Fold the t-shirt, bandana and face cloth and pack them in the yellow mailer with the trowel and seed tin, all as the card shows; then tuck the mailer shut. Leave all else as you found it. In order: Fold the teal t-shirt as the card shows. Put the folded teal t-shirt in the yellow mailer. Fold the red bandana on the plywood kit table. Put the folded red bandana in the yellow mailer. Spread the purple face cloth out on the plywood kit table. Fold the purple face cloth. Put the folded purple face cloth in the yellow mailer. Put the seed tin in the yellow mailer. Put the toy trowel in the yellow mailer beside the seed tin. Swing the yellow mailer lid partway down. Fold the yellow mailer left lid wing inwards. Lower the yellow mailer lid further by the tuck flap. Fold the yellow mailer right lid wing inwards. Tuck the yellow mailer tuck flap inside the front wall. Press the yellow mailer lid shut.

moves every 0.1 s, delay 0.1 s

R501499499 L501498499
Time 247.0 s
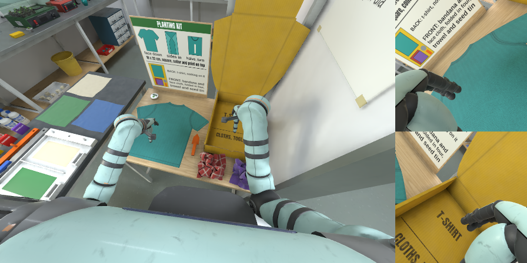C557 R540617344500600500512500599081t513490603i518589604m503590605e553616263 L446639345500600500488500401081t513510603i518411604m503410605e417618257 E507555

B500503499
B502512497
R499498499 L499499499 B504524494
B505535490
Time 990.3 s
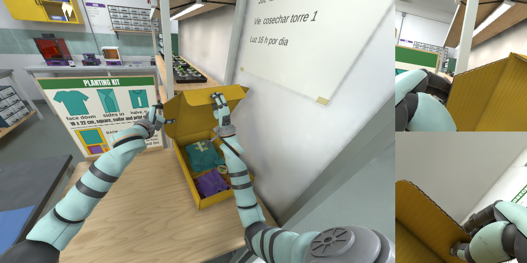C535 R515545372455466582510406467000t512541603i517551603m502551604e554622288 L476561368567535565549544425047t513489604i517429605m503430605e423590266 E473530

L510503495500500500500
L511502495500500500500i501508500e506502501
L511501496500500499500e504500501
hold
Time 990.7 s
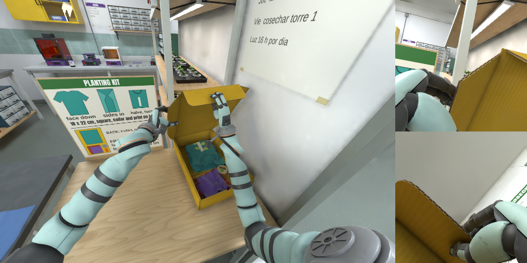C535 R515545372455466583510406467000t512541603i517551603m502551604e554622288 L479562366567534566551544426045t513489604i517431605m503433605e424592266 E473530

Rt504515492i500491496 L504499498
L503499498m500501500
hold
L503499499i501506499m500500501
L505501498501500502500
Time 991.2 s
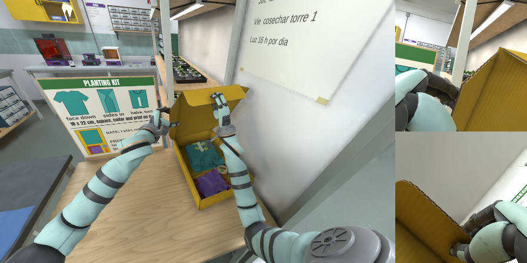C535 R515545372455466583510406467000t512540603i516551603m502551604e554622288 L480563366566534567552543426043t513489604i517432606m503435605e425593265 E473530

L508502497503499503500m501499500
L508502497
L508501497501500501500m500499500
L508501497500500500500i501507500m500499500
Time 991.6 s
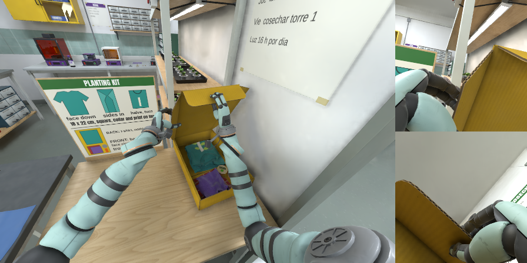C535 R515545372455466583510406467000t512540603i516550603m502550604e554622288 L481564365564534569552546428044t513489604i518431605m504434605e427595265 E473530

L508501497i501508500m500499500
L509501498500500500500m500499500
L510501498
L510501498500500500500i501510500e504499502
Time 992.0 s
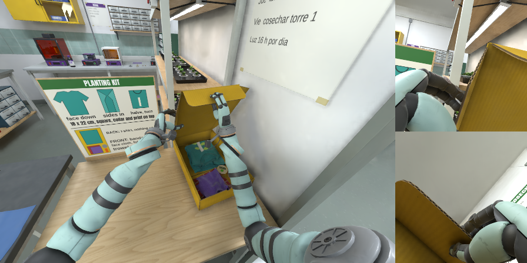C535 R515545372455466583510406467000t512540603i516550603m502550604e554622288 L484565365563533570554546429046t513489604i518430605m504433605e430596265 E473530

L510501498e502497503
L510501499i501512499e502497503
L511500500500500500500e503496504
L511500500i500514499
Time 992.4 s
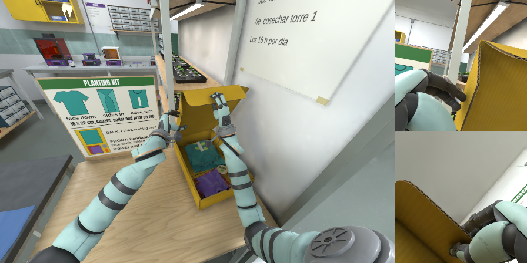C535 R515545372455466583510406467000t512540603i516550603m502550604e554622288 L487565364563533571554546430046t513489604i518428606m504432605e432596265 E473530

L511500500500501500500
L510499500501501500500i500510499e505497503
L509499501501500500500e503495504
L509499502500500499500i500503499e503493505
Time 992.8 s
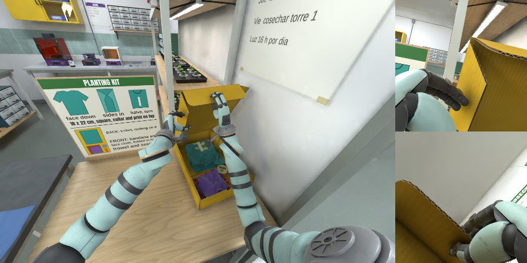C536 R515545372455466583510406467000t512540603i516550603m502550604e554622289 L491566365562532571555546431042t513489604i518438605m504432605e434595266 E473530

L509498502i501501500e503493505
L506498500500500500500i501499500e502495503
Li501497501
L501498499i501497501
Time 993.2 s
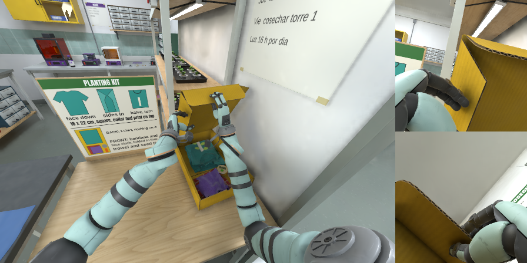C536 R515545372455466583510406467000t512540603i516550603m502550604e554622289 L494566366562531572557546432041t513489604i518439605m504432605e435594267 E473530

Li501496501
Li500496500
hold
Li500497500
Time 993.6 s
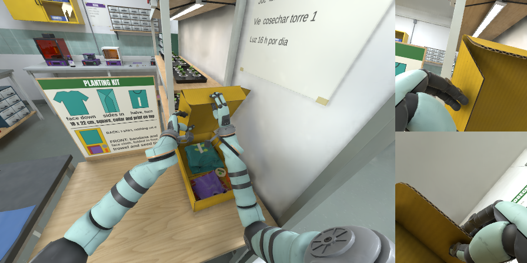C535 R515545372455466583510406467000t512540603i516550603m502550604e554622289 L494566366562531572557546432043t513489604i518435605m504432605e435594267 E473530

Li501497500
Li501496500
hold
Li501496501
L503498500499500500500
L505499501499499499500i501496501e504495504
Ri501493497m502487493 L505498502499498499500e504494505
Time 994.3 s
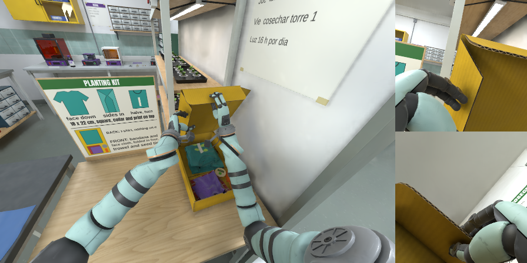C535 R515545373455466583510406467000t512540603i516550603m502550604e554622289 L495566366561532572557545431044t513489604i518432606m504432605e436594268 E473530

L505497503500498499500i500497500e505495505
L505497504500499499500e505495504
L504497504500499499500e505494504
L504497504501498499500e505494504
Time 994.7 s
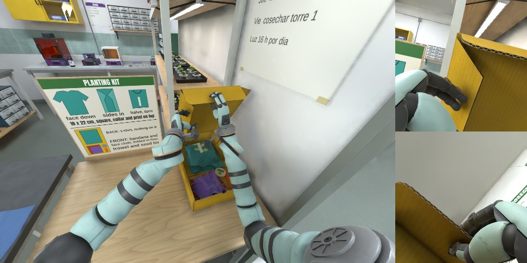C536 R515545373455466583510406467000t513540603i518551603m504550604e554622289 L496565367560531574560544433045t513489604i518432606m504432605e438592269 E473530

L504497503501498499500e505494504
L503497503500498499500e505494504
L503496504500498499500e506493504
L503496504500498499500e506493504
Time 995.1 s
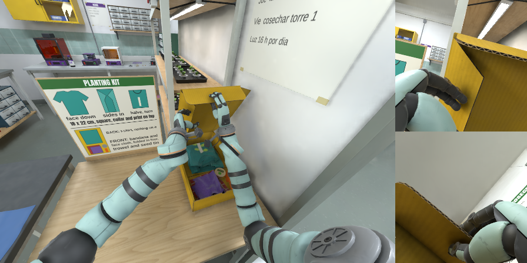C536 R515545373455466583510406467000t513540603i518551603m504550604e554622289 L498565369558529576563543435045t513489604i517432606m504432605e440590270 E473530

L503496504i501497500e505493504
L503497504501498499500e505493504
L503496504501498499500e505493505
L503496504501498499500e505493505
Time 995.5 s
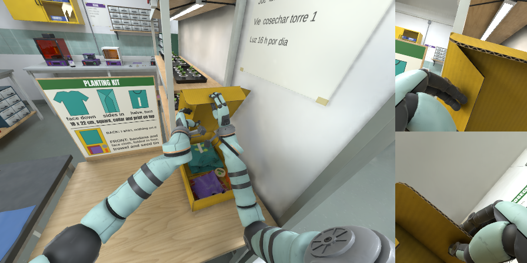C535 R515545373455466583510406467000t513540603i518551603m504550604e554622289 L499564371556528578566542438044t513489604i517433605m504432605e442588272 E473530

L503496504500498499500i501496500e506492504
L503496504500497499500e506492504
L503496504501497499500e506492504
L502496504501498499500e506492504
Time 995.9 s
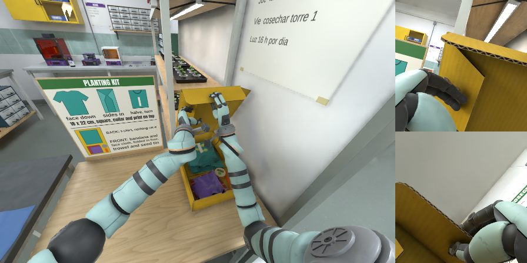C536 R515545372455466583510406467000t513540603i518551603m504550604e554622289 L500563373553527581569542441044t513489604i518432605m504432605e444585273 E473530

L502496505500498499500e506491504
Rt503516493m500486493 L502496504500498499500e506491504
L502496504501498499500e506491504
L502495504501498499500e506491504
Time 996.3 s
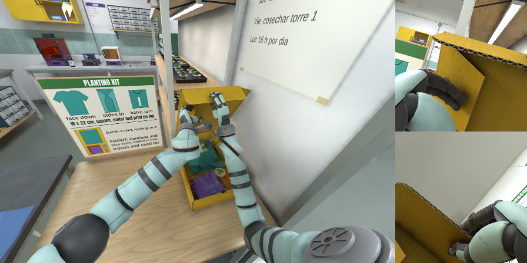C536 R515545373455466583510406467000t513540603i518551603m504550604e554622289 L501563375551525582572541443045t513489604i518432605m504432605e447582275 E473530

L501496503500498499500e505493503
hold
hold
Rt504517492i499493498 L499498499
L498499495501502500500i502497500
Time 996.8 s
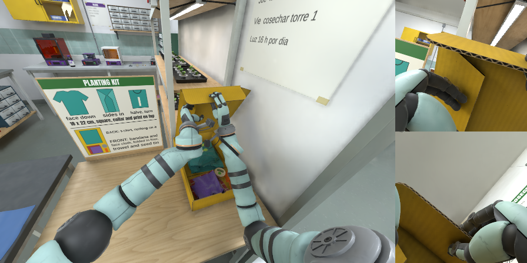C536 R515545372455466583510406467000t514540603i518551603m504550604e554622289 L501562377549524584574540446045t513489604i518431605m504432605e448580275 E473530

L497501491500504501500e484502499
L495502489500505501500e480499500
L494502489500505501500i501498500e480500499
L493501490499504502500i500498500
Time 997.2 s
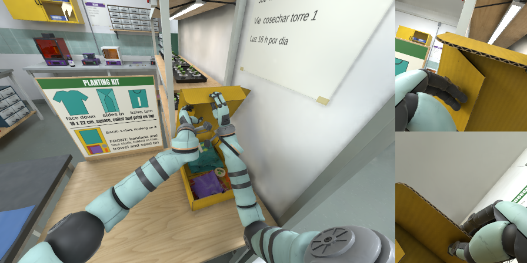C536 R515545372455466583510406467000t514540603i517551603m504550604e554622289 L500563374552524582571541442045t513489604i519431605m504432605e443581275 E473530

L492501491499503502500
L491501491500504502500
L490501492500504502500
L489500493499503502500
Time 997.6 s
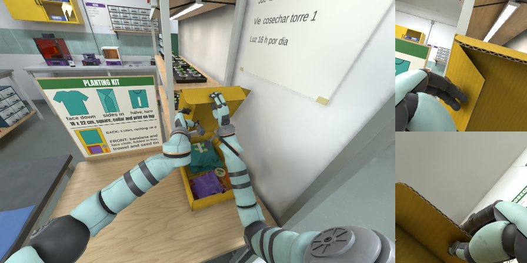C536 R515545372455466583510406467000t514540603i517551603m504550604e554622289 L498564370555526579567542439045t513489604i518432605m504432605e435583273 E473530

L490500493499503502500i500498501
L490500493500504501500
L489499494500504501500e481496497
L488498495499504502500i499499500
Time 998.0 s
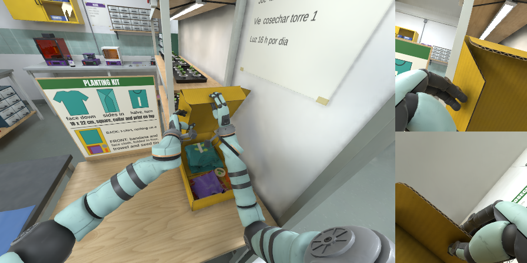C536 R515545372455466582510406467000t514540603i517551603m504550604e554622289 L493565367559529575562543435045t513489604i518430606m504432605e429584272 E473530

L488498496499504502500i499500500
L488498496500503502500
L489498497500503502500i500501500
Rt502516492i500492497 L493498498i500502499
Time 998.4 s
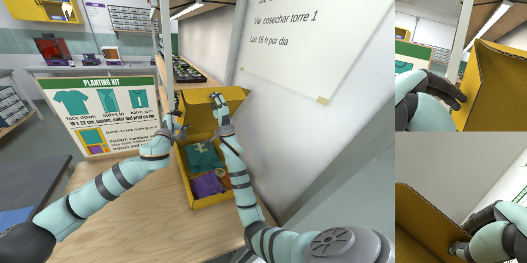C536 R515545372455466582510406467000t514540603i517551603m504550604e554622289 L488565365562531572558544431045t513489604i517430606m504432605e421582270 E473530

L497498498
hold
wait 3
L499498499
L498498499
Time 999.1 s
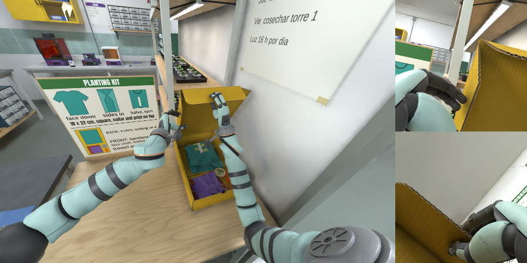C536 R515545372455466582510406467000t514540603i518551603m504550604e554622289 L487565365563532571556544430044t513489604i517432605m504432605e419581270 E473530

hold
hold
hold
L498500496501500501500t500498500i500501500m500501500
L496501493503500503500t500491499i500505500m500503499
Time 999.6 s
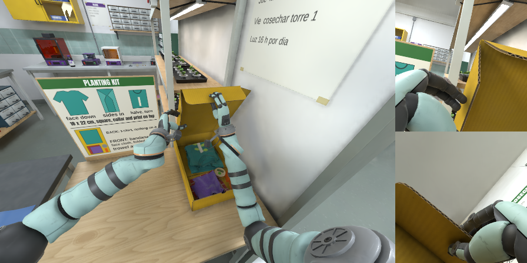C536 R515545372455466582510406467000t514540603i518551603m504550604e554622289 L486565365563532571556544430044t513489604i517432605m504432605e419581270 E473530

R499499499500499500500 L495501491505500504500t500498500i500502500m500502500
L495501490505500505500t500494500i500505500m500503500
R499499499500499499500 L495501489506499506500t501486498i500510499m500506499
R499498499500499499500 L495501488507499507500t500501500i501500500m500501500e491504494
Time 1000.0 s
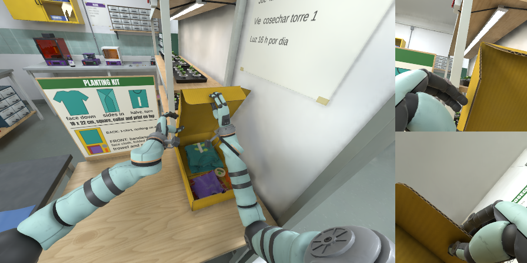C536 R515545372454466582510406467000t514540603i518551603m504550604e554622289 L485566362561531573553552433037t513485604i517435605m504435605e416584267 E473530

R499498499500499500500 L495501488507499507500e490502494
R499499499500498500500 L495500489508500507500i500495501e492504493
R499499498500498499500 L496500489509500509500
R499499498500498499500 L498499489509499509500
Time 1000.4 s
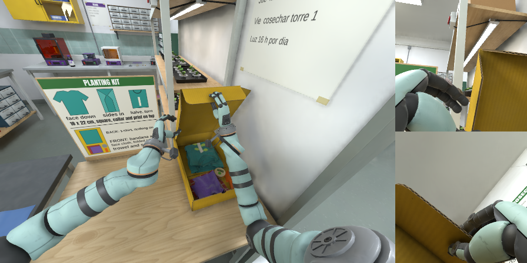C536 R515545372452466581510406467000t514540603i518551603m504550604e556622290 L482567357557529577547565440035t513484604i518436605m504436605e413586264 E473530

L501498491509499509500
R500499499500498500500 L502497493510499510500
R499498499500498499500 L504494493510499510500e498497500
R499498499500498499500 L506491493510499511500
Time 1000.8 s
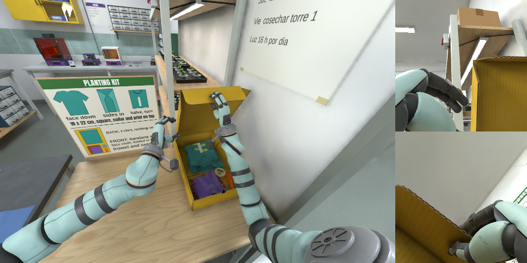C536 R515545372449467580510406467000t514540603i518551603m504550604e558621290 L483567354551526582537579451037t512485604i517436606m504436605e411588263 E473530

R500499499500498499500 L508489494511499511500
R499499499500498499500 L510486495511500511500
R499499499500498500500 L511484496511500511500
R499499499500498500500 L511484497511499511500e503488509
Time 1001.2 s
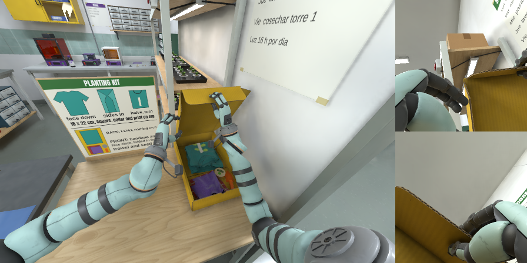C535 R515545372447468578509406467000t514540603i518551603m504550604e561621291 L485563352546522586525590464037t512485604i517436606m504436605e411585264 E473530

R499499499500498499500 L512483498512499511500e504485510
R499499499500497499500 L513483498511499511500
L513484499511499511500
L511486500511499511500
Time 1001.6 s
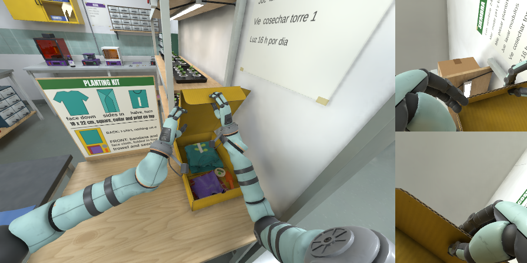C535 R515545372445468577510406468000t514540603i518551603m504550604e563620292 L491556352542514590509598481037t512485604i517436606m504436605e413579268 E473530

L510488501509500510500
L509490504508500508500
L508491508507499507500
L508492511506499506500e511486509
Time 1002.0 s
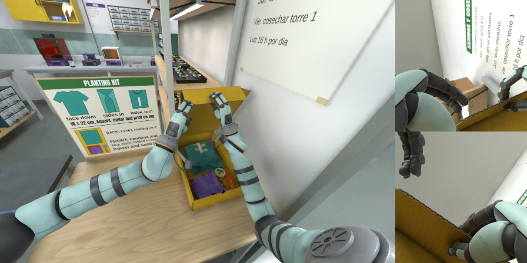C535 R515545372444468576510406468000t514540603i518551603m504550604e563620292 L497550353539506592492600497037t512485604i517436606m504436605e416574271 E473530

L507493514505500505500
L506493515505500505500
L506494514
R499498499 L506494513501500501500
